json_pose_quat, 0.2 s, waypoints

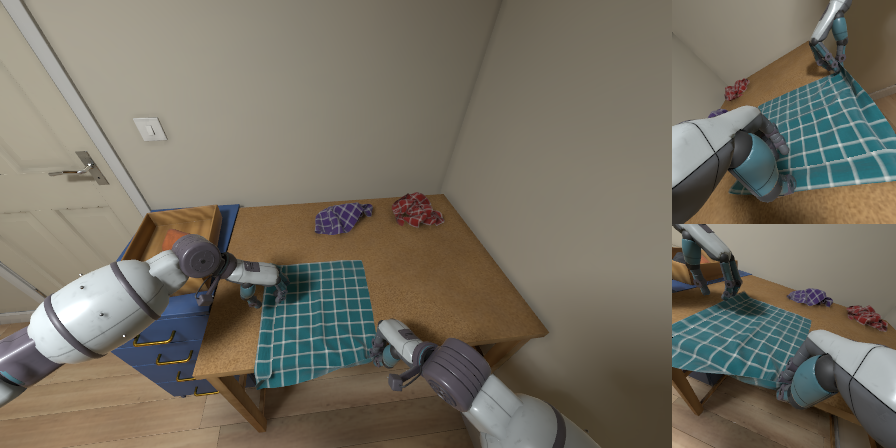R 412 -138 830, -1 29 -96, 100 3 0, 0, tips 20 51 153, 30 63 155, 6 60 154. L 584 146 866, 0 1 -100, -32 95 1, 36, tips 21 -30 153, 30 -86 154, 6 -86 154. Base. Head -6 41. Camera 165 -9 1507, 75 -8 -66, -10 -99 0
{"right": {"position": [0.412, -0.138, 0.830], "rotation": [0.105, -0.689, -0.710, -0.102], "gripper": 0.000, "thumb": [0.020, 0.051, 0.153], "index": [0.030, 0.063, 0.155], "middle": [0.006, 0.060, 0.154]}, "left": {"position": [0.584, 0.146, 0.866], "rotation": [0.001, -0.160, 0.987, 0.003], "gripper": 0.036, "thumb": [0.021, -0.030, 0.153], "index": [0.030, -0.086, 0.154], "middle": [0.006, -0.086, 0.154]}, "base": [0.000, 0.000, 0.000], "head": [-0.101, 0.720]}

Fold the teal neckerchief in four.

{"right": {"position": [0.412, -0.139, 0.830], "thumb": [0.024, 0.078, 0.142], "index": [0.029, 0.043, 0.147], "middle": [0.007, 0.054, 0.150]}, "left": {"position": [0.594, 0.145, 0.849], "rotation": [0.001, -0.149, 0.989, 0.003], "gripper": 0.037, "thumb": [0.021, -0.029, 0.153]}}
